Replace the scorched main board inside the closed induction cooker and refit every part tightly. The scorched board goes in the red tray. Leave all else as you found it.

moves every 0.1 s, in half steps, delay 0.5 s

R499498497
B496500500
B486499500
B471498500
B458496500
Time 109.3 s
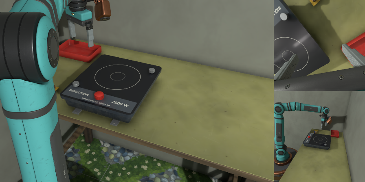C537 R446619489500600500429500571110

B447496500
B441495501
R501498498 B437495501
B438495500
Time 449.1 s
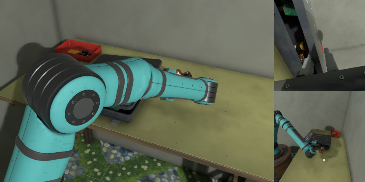C537 R506640451409513540488401505025

R503500497496500490500
hold
hold
hold
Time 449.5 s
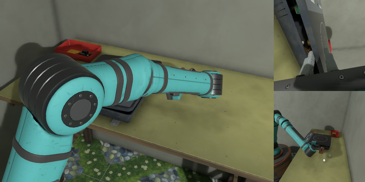C537 R510641450412529538474404511025

R501498498
R501502498
R501508498501500503500
R501508498502500505500
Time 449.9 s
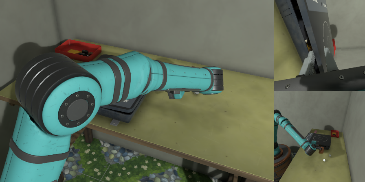C537 R511642449414534538469406513025

R501508496503500508500
R503506497504500512500
R504506495507500516500
R503506497507500516500
R503506497504500510500
R501506498502500505500
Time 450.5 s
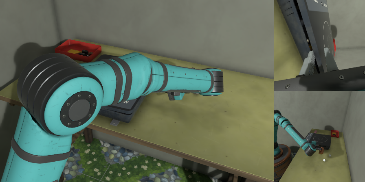C537 R511644449413532538471405513025

R501506498501500503500
R499508497500500500500
R499508497
R501506496499500497500
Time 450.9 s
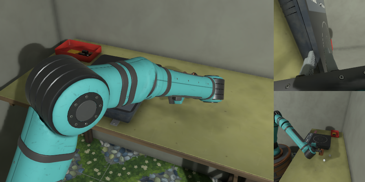C537 R512646449411523539479403509025

R505506498
R508504497
R510500496
R509498495
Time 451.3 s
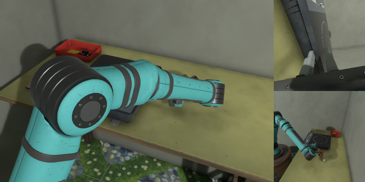C537 R512648449411522539480402509025

hold
hold
hold
R516488491
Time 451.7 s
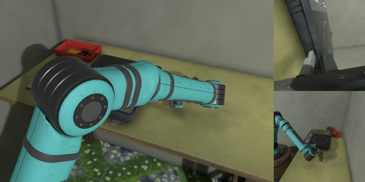C537 R513649448411523539479403509025

R536474486498500499500
R556452494494508500500
R563436510483518500500
R563438525465536501500
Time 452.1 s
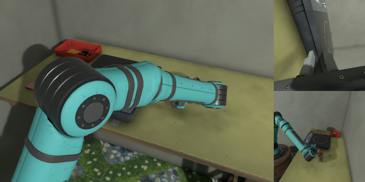C537 R514649448411523539479403509025

R561452535450550501515
R559472536439562501500
R559486535436566503500
R559494530435568500500
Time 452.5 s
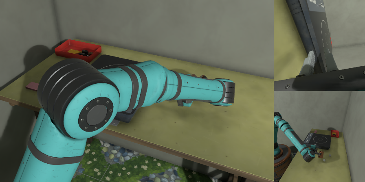C537 R523642447413525542479403514025

R558502528435568500500
R557504525435568500500
R556506522435568500500
R556508522435566500500
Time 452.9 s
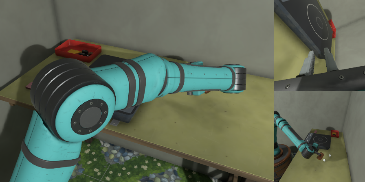C537 R534636453429541557492414551025

R555512520434566499500
R555518518433566501500
R556524516434568499500
R554538515435566500500
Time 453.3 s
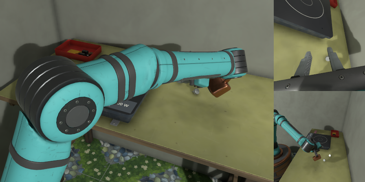C537 R543637457450561561516437576040

R549550511438564499500
R536560508452548500500
R520560504470530501500
R508540501485514500500
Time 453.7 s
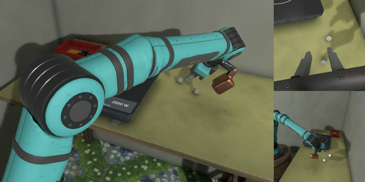C537 R554640461474586544554475580040

R501518498
hold
hold
hold
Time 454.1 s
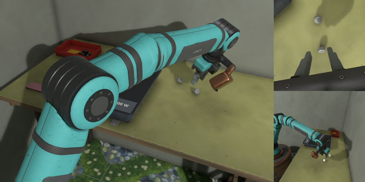C537 R562649463484596523577497564040

hold
hold
hold
R501496498
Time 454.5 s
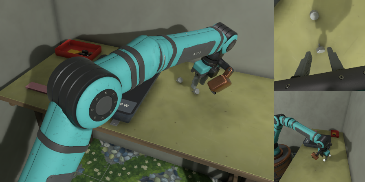C537 R562653463485597520579500561040

hold
hold
R499498497
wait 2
R498510499502488501500
R497522501502474501500
R497534501500468500500
R499534502500470500500
R497528501
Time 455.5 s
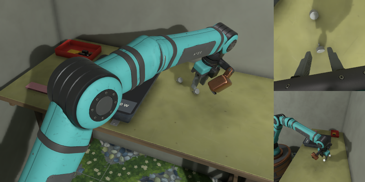C537 R562653463485597520579500561040

R498524499
R498514499500498500500
hold
hold
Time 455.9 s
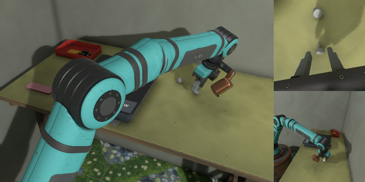C537 R562658463481597517568500573040

hold
R499496497501500498460
hold
hold
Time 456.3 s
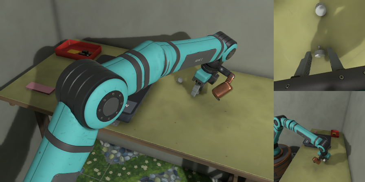C537 R562661463480597517565500576040

R498498499
R498496499
R498482499
R498462499
R496432499
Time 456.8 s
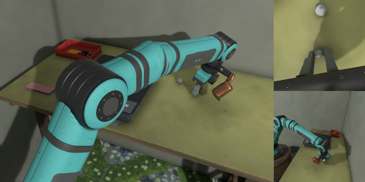C537 R562661463481597517565500576024

R491412501
R470400505495494496500
R448400511488484487500
R424422517479468472500
R413450519470456458500
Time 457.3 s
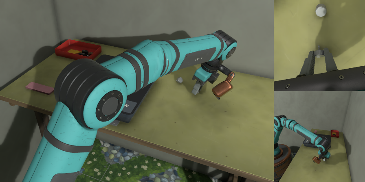C537 R562659463481597517565500576024

R415478520468446446500
R421490520470444441500
R428494519475444438500
R429492521478444435500
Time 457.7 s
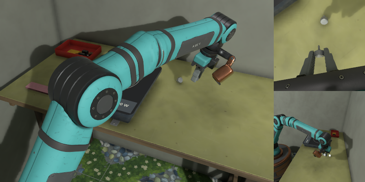C537 R556641465485598512561500580023

R423492525485446436500
R416492531489446435500
R416500531496454447500
R422510529499466459500
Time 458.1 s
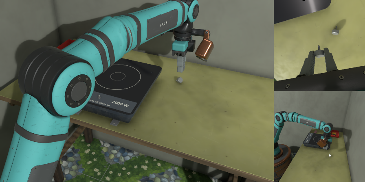C537 R542637469517598492532502595023

R443522518501480477500
R464526509
R484520502
hold
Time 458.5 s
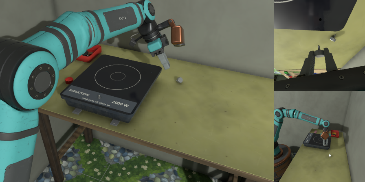C537 R530636473552585493504505600023

hold
hold
hold
hold
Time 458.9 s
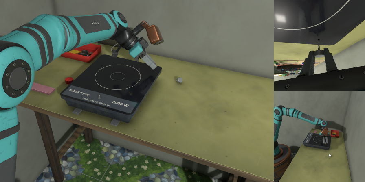C537 R518640478568574502489507599023

hold
R501496496
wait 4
R500498500
R500502500
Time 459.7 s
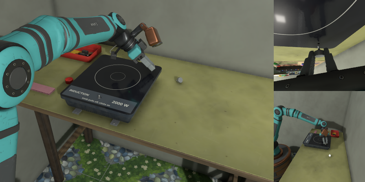C537 R518641478567574503489507599023

R500506500
R501508498
R501510498
R499510497
R499510497
R499508497
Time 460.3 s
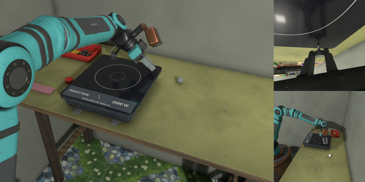C537 R518642478567574502489507599023

R501506498
hold
R501498498
hold
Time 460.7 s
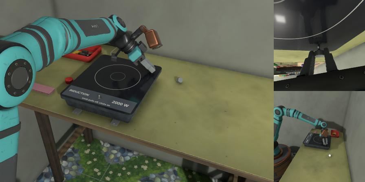C537 R518644478567574502489507599023

hold
hold
hold
hold
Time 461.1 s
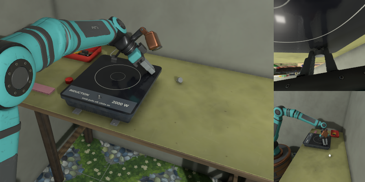C537 R518645478567574502489507599023

hold
R501498498500500500511
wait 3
R501494498
R503480497
R504470500501490503500
R503470503499458508500
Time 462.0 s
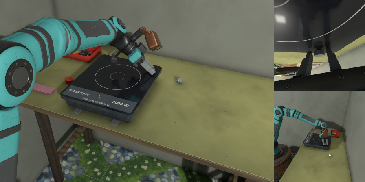C537 R518645478567574502489507599034

R499480508497426514500
R494488509496412516500
R493492508494414515500
R493494508493420512500
R493496506491422512500
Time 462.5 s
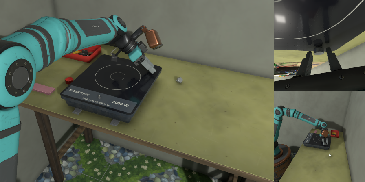C537 R518643478567574503488507599034

R492494503492422510500
R491494501490422509500
R489494500488420508500
R490496498486416507500
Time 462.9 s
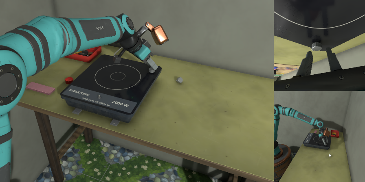C537 R518641480552580529444507583034

R491496496484412507500
R491494494481402503500
R490496494478392500500
R490496492478382496500
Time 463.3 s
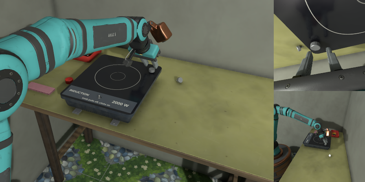C537 R517641481529585543412507547034

R494496489477378493500
R499494487479376487500
R501494487481378484500
R503494488484378481500
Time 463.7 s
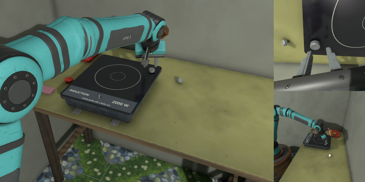C537 R515640481499591541401506486034

R504496489487378478500
R509494488492378477500
R510494491497378475500
R511492494503378475500
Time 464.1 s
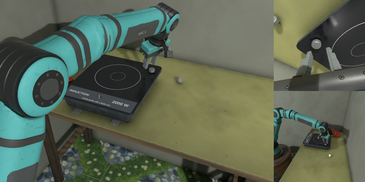C537 R514640480482595524431505428034

R512490496507380477500
R509492499507408483500
R504494500502450490500
hold
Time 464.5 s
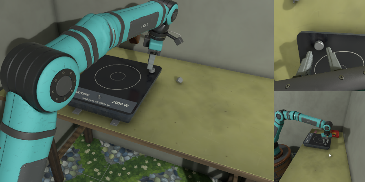C537 R515640478485599503500503400034

R499498497500498500500
hold
hold
R501514496500500500500
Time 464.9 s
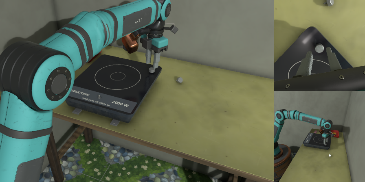C537 R517638478499600500566501424034

R501532496
R501538496
R499530497
R499514497
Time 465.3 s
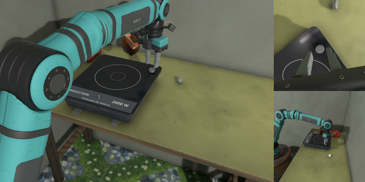C537 R517638478500600500571500430034

hold
R501498498
hold
hold
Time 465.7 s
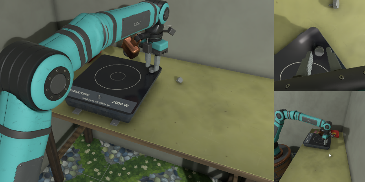C537 R517643478500600500571500430034

R499496497500500500465
hold
hold
hold
R501498498500524500500
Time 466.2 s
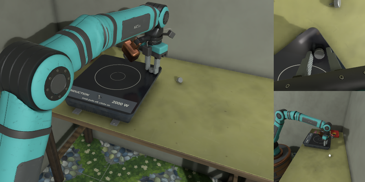C537 R517645478500600500571500430034

R501498498500568500500
R501498498500606500500
R501498496502626501500
R501496498502630501500
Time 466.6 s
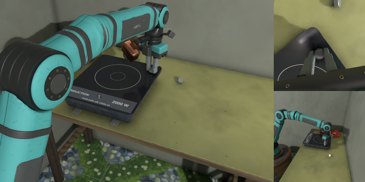C537 R517645478500600500571500430023

R501498498500632500500
R501498498501632498500
R501498498501632498500
R501496496501630498500
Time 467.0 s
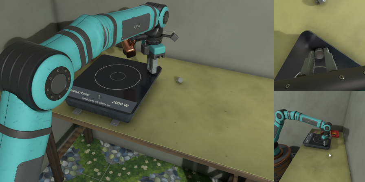C537 R517645478500600500525500403023

R501496496501630498500
R501498496501630498500
R501498496501632498500
R501496496501632498500
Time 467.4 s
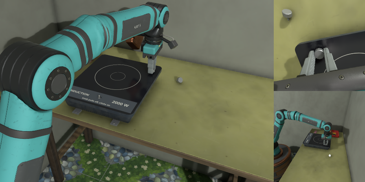C537 R517645478500600499455499411023

R501496496501632498500
R500496496501630498500
R500498496501630498500
R500498496500632500500
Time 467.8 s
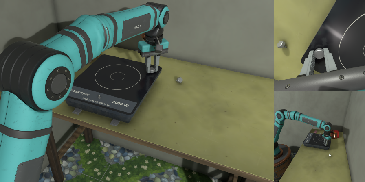C537 R517645478500600500402500481023

R500498496498632499500
R500498496498632499500
R499496497500630500500
R499498497500630500500
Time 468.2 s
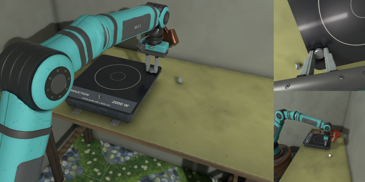C537 R517645478500600500413500550023

R499498497500630500500
R501498496499632502500
R501496496500632500500
R501496496500614500510
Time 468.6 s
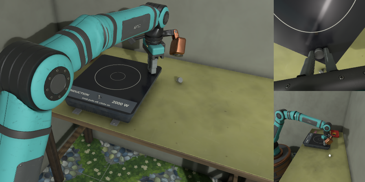C537 R517645478500600500487500599023

R499496497500572500509
hold
R499498497
R501498498500484500500
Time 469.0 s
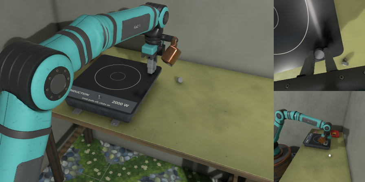C537 R517646478500600500555500583023

R501498498500442500500
R501496498500400500500
R499496497500376500500
R499496497500370500500
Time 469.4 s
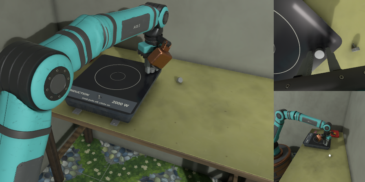C537 R517645478501600500585500553032

R499496497500368500500
R501498498500368500500
R501498496500368500500
R501498496500370500500
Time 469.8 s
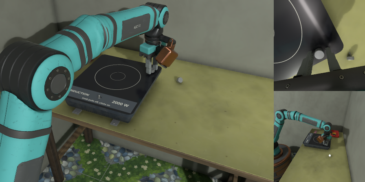C537 R517646478500600500558500582032

R499496497500370500500
R499496497500370500500
R499496497502368501500
R501496496502368501500
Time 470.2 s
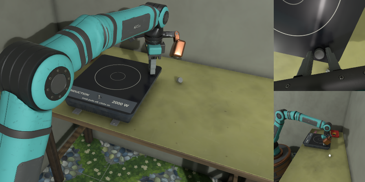C537 R517646478500600500480500598032

R501496496500368500500
R501498498500370500500
R498498499500370500500
R499498497499370502500
